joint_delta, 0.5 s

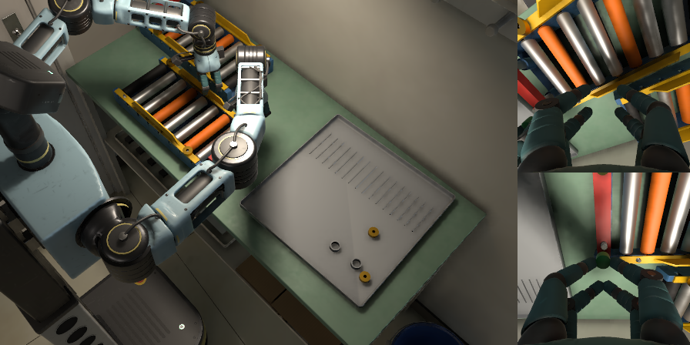R joints 88 2 -94 48 92 -85 -45, 579 -19 135, 0 0 -100, -2 100 0, 14, tips 19 -16 130, 19 14 131, -19 5 128, -19 -7 128. L joints 103 24 -114 72 -73 77 107, 565 139 155, 0 0 -100, 45 89 0, 34, tips 19 25 131, 19 -25 131, -19 -24 131, -19 25 131. Torso joints 723. Base. Camera -17 -666 1264, 37 38 -85, 72 -69 0

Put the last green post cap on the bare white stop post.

R500522498551493508529486t500510496i500483493m500494497r500507497 L500500500500500500500499t500500500i500500500m500500500r500500500
